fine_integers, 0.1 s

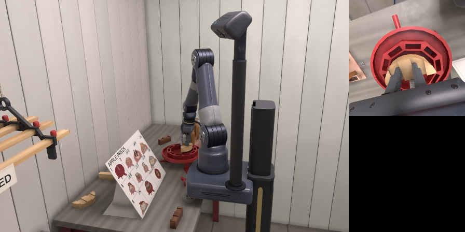R 242 -254 131, 7 0 -100, 1 100 0, 26. Base. Camera -123 1315 817, 26 -92 -31, -96 -26 -3
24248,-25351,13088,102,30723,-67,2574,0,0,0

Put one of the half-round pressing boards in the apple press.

24138,-25194,12887,102,30722,-67,1346,7,4,0
